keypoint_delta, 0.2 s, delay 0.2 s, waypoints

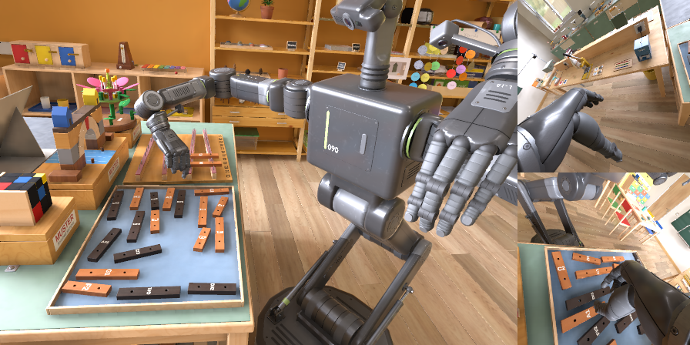R -219 476 942, 1 100 1, 79 0 -61, 16, tips 15 25 124, 15 69 126, 6 43 74, -10 40 66, -21 39 59. L 226 183 335, 0 100 0, 76 0 65, 96, tips 15 12 123, 21 -106 124, 4 -106 125, -13 -107 122, -28 -104 102. Base. Camera 586, 3 44 90, 100 -7 0

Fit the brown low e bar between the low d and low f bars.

R541500422499500488502500511t500499500i500499500m500500500r500500500l500501500 L500500500 B499500500
